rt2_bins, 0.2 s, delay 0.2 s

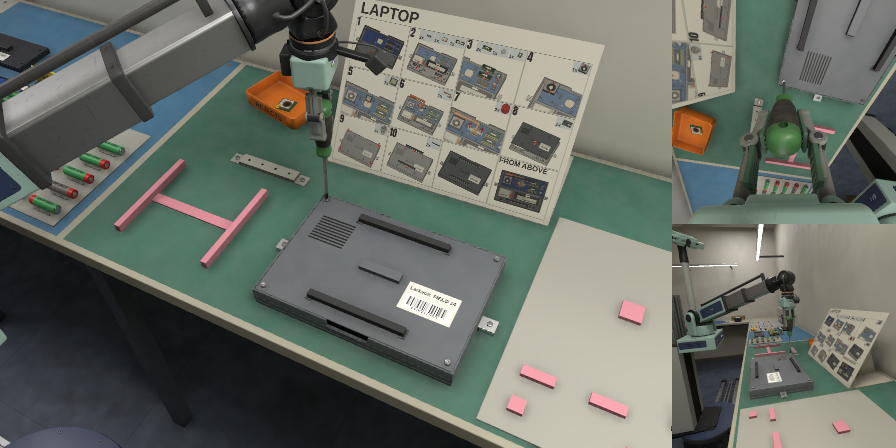R 599 -437 203, 0 0 -100, -96 -26 0, 31. Base. Camera -59 -847 820, 58 35 -74, 46 -88 -6

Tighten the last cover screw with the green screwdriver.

0 127 128 128 128 128 38 198 128 128 128
